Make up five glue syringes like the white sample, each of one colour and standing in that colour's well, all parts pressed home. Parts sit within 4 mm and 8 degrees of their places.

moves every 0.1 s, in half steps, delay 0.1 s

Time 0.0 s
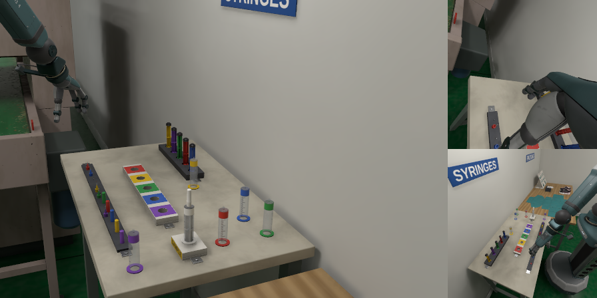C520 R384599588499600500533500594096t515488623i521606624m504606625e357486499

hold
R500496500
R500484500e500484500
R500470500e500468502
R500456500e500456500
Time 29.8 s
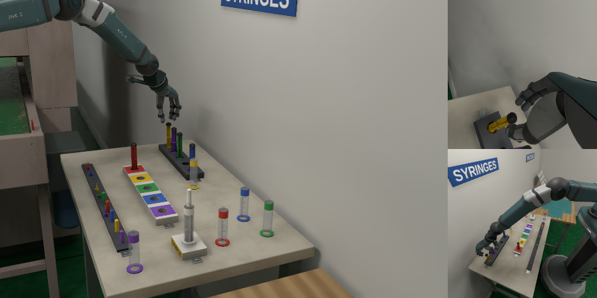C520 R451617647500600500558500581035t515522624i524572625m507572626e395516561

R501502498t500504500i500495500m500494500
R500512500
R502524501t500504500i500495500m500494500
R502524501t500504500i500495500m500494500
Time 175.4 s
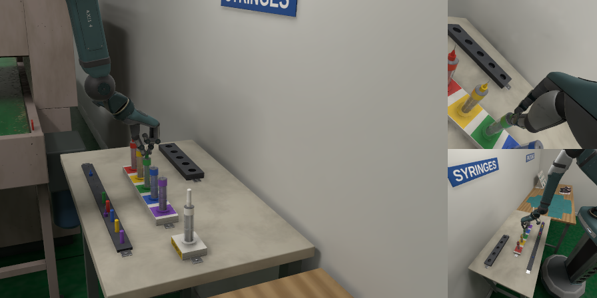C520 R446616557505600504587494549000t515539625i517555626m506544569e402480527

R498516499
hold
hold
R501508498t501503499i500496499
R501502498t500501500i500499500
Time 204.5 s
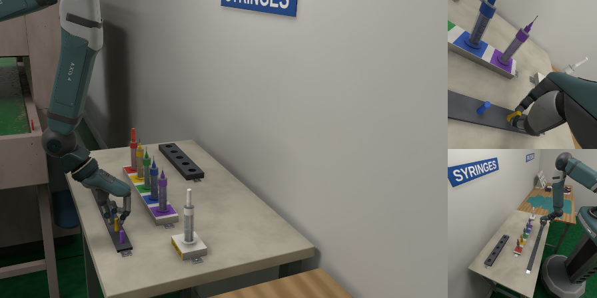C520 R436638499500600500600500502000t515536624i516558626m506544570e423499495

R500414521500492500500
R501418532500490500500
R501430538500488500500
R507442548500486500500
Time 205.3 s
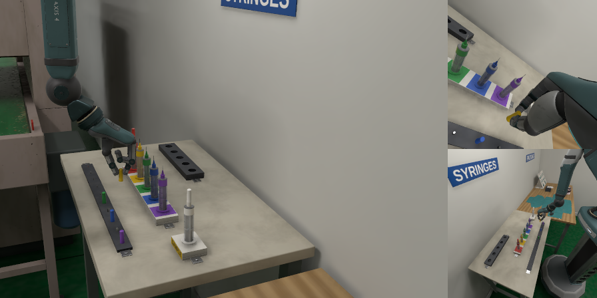C520 R437611514500600500598500518000t515536624i516558626m506544570e401470504

R499470589502476501500
R501476596502476501500
R503480603500474500500t501503499m500500499
R504486609500474500500
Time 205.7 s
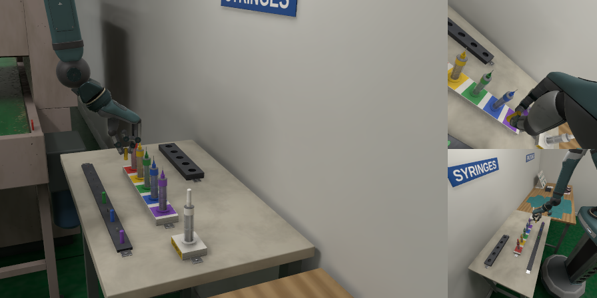C520 R437604532500600500593500536000t515536624i516558626m506544570e393466512

R501490611500474500500
R501496611502476501500
R502498609502478501500
R501500598502482501500
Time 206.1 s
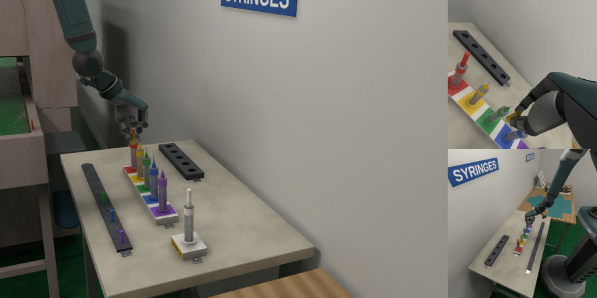C520 R438602554500600500585500552000t516536624i516558626m506544569e390467520

R499502583500484500500
R499506560500488500500
R500510537
R499508518502498499500
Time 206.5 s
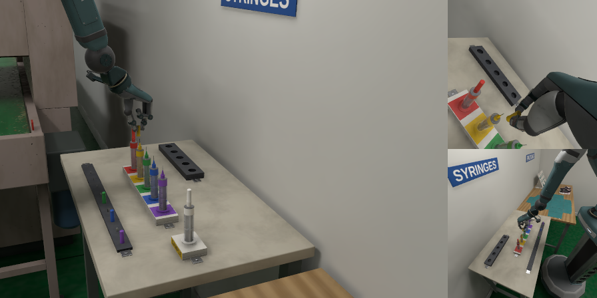C520 R439602571500600499578501562000t516536624i516558626m506544569e389470528

hold
hold
hold
R498502499504498495500
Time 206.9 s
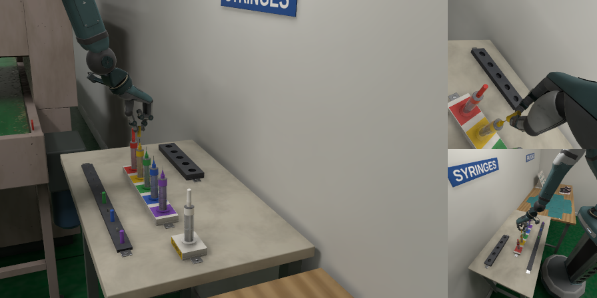C520 R439603574500600500578500563000t516536624i516558626m506544569e390471529

R497504497505496489500
R497508497505496491500
R501512498
R500520500
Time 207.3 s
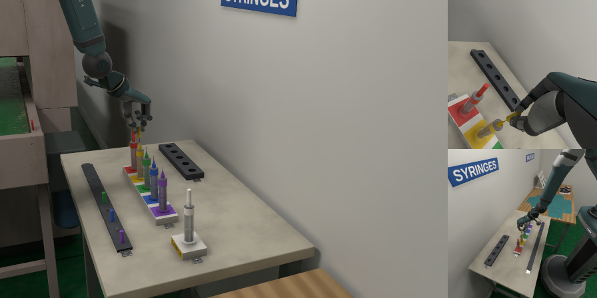C520 R438604573506600503576494564000t516536624i516558626m506544569e391472530

R500526500500500500500
R500526500
R501520498
R501512498
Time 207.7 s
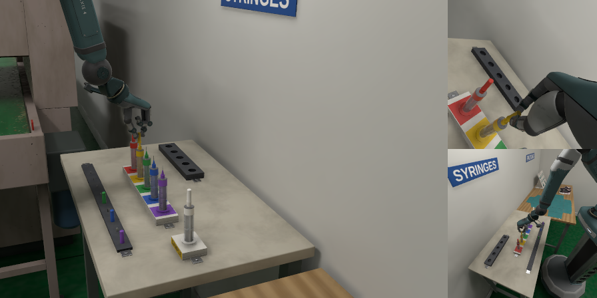C520 R438609573506600503576494564000t516536624i516558626m506544569e393475532

R500506500
hold
hold
hold
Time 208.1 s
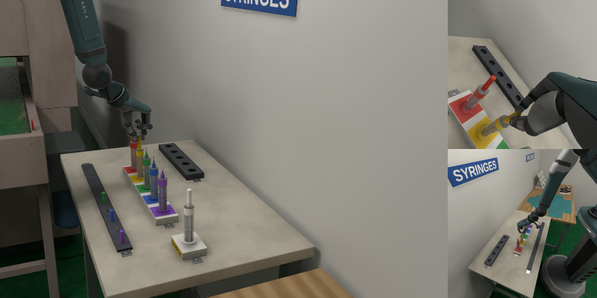C520 R438611573506600503576494564000t516536624i516558626m506544569e394477533

Rt500501500i500498499
Rt500501500i500499500
Rt500498500i500502500
Rt500496500i500505500
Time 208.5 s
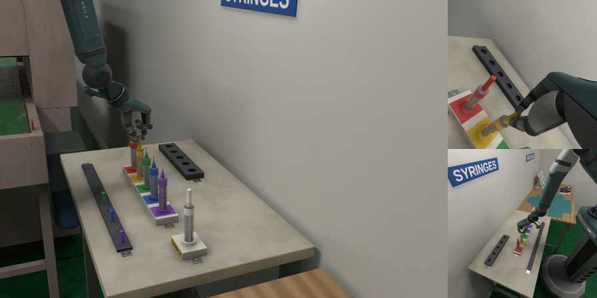C520 R438611573506600503576494564000t515535624i516558626m506544569e394476533

Rt500491500i499510500m500500501
Ri499508500m500500502
Rt500495500i499505500
Rm500500502
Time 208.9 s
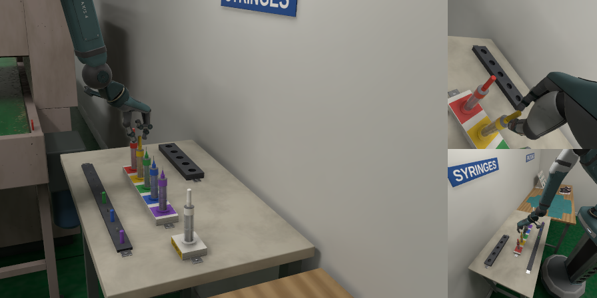C520 R438611573506600503576494564011t515529625i516566626m506544570e394476533

Rm500500502
Ri500499500m500500502
R500492500m500500502
R500474500m500500502
R494468486500502500500
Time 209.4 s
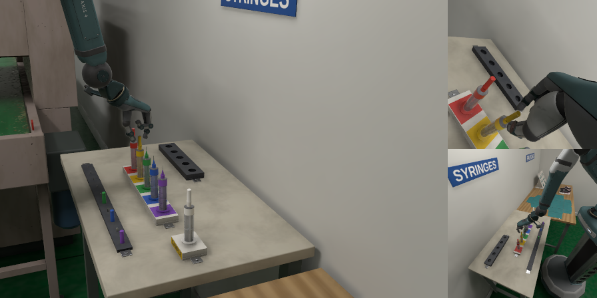C520 R438610573506600503576494564013t515527624i515566626m507544573e394476533

R481478463500504500500
R469492441499508502500
R460502424499510504500
R456508416499512504500
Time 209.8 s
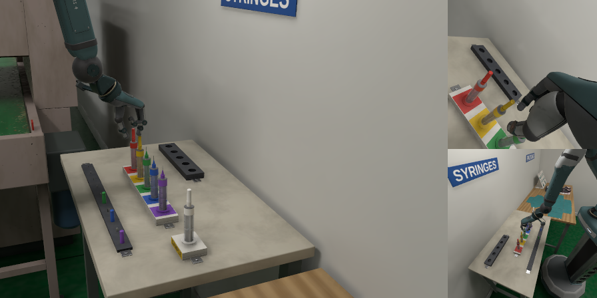C520 R434606565505600503579494561013t515527624i515566626m507544574e391471528

R457516419499512504500
R468522430497510503500
R480528448497510503500
R488540457499510504500
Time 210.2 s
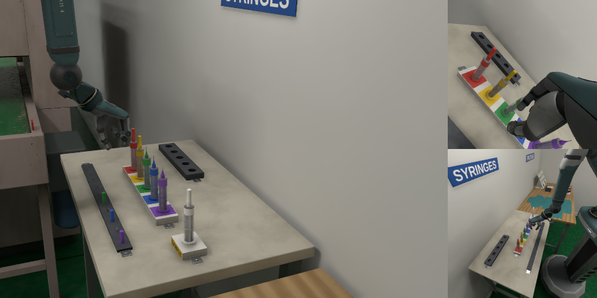C520 R426609549503600501584496555013t515527624i515566626m507544574e392470524

R486558454499510504500
R484566456499510502500
R480564463499508502500
R479560471
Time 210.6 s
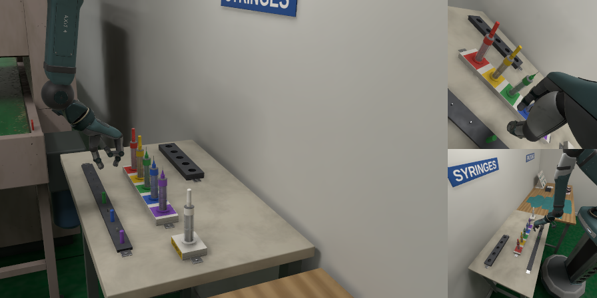C520 R422621540501600501587498548013t515527624i515566626m507544574e402479526

R485556481498502501500
R493550490
R497542495
R499528498
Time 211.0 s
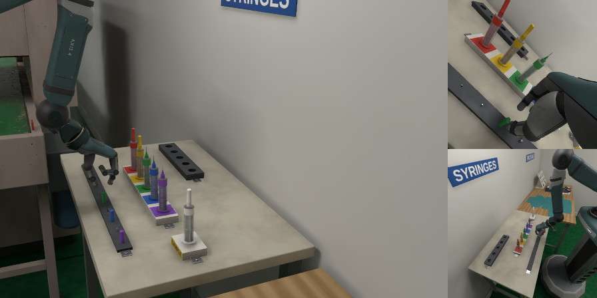C520 R419633537500600500588500547013t515527624i515566626m507544574e411492529

hold
R500502500
hold
hold
R500514500t500505500i500493500
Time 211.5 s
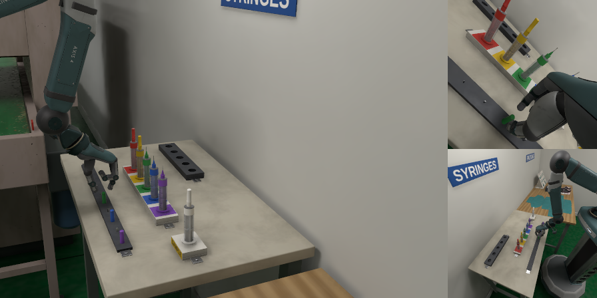C520 R419635537500600500588500547013t515527624i515566626m507544574e413497530

R500526500
R500526500t500505500i501493500
R500516500t500505500i501493500
R500508500t500504500i501493500
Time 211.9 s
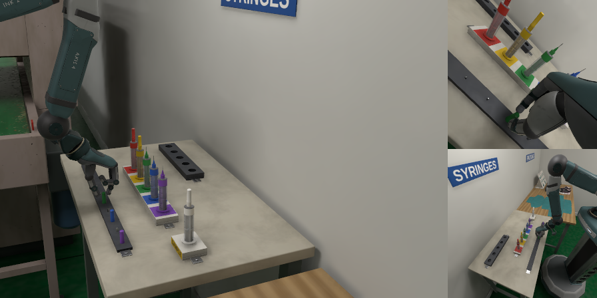C520 R419639537500600500588500547006t515531624i516560626m507544574e415501530

Rt500505500i501493499
Rt500501499i501495498
Rt500503499i501494498m500500498
Ri500495498m500500497
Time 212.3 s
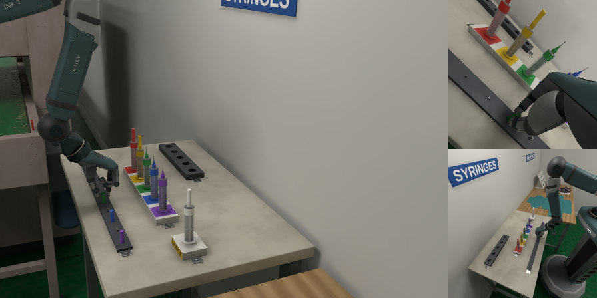C520 R419640537500600500588500547001t515533625i516556626m507544574e416502531

Rt500505499i500496499
Rt500504499m500500497
hold
R500496500
